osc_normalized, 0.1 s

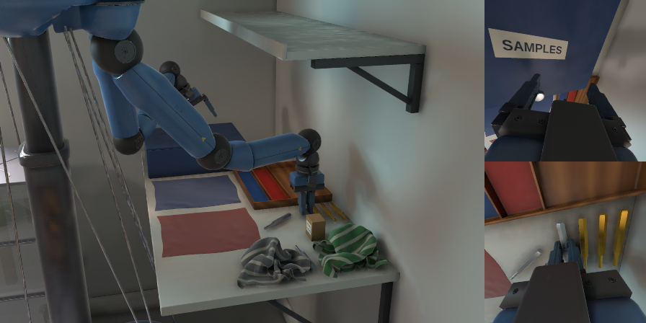R 611 -81 19, 0 0 -100, 100 -8 0, 14. L 409 433 185, 50 -4 -87, 87 -6 50, 94. Base. Camera 9 -1374 709, 28 90 -35, 95 -30 -1

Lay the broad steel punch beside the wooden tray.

[-0.008, 0.007, 0.049, 0.000, 0.000, 0.000, 0.80, 0.000, 0.000, 0.000, 0.000, 0.000, 0.000, -1.00, 0.000, 0.000, 0.000]
